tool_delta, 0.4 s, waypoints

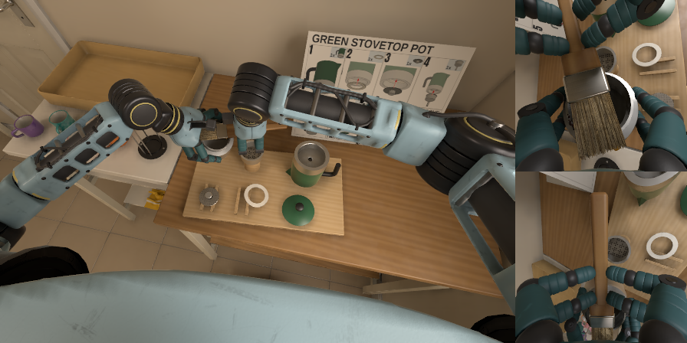R -24 480 365, -8 92 39, 11 39 -91, 10, tips 19 -14 108, 19 13 108, -19 13 108, -19 -13 108. L -107 511 360, 46 85 27, -16 38 -91, 81, tips 19 47 131, 19 -50 132, -19 -52 132, -19 52 132. Base. Head 8 62. Camera 674, 0 88 47, 100 0 0

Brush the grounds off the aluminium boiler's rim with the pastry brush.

R504493511499502500490t500507496i500492495m500490493r500508495 L500500499500500500485t500487500i501524500m501525500r501474500 B500500500
